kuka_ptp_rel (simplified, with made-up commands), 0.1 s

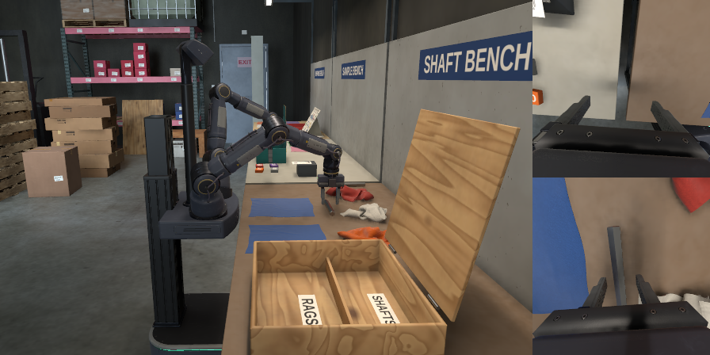R joints -13 58 10 63 -30 69 -59, 588 -50 839, 0 0 -100, 100 1 0, 52. L joints 31 4 -2 102 -18 65 -26, 333 453 941, 0 0 -100, 0 -100 0, 110. Torso joints 435. Base. Camera 295 -1817 1374, 1 97 -23, 100 -1 -1

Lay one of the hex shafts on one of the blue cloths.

R: PTP_REL {A1 0.19, A2 0.66, A3 -0.18, A4 0.25, A5 -0.18, A6 -0.94, A7 0.13}
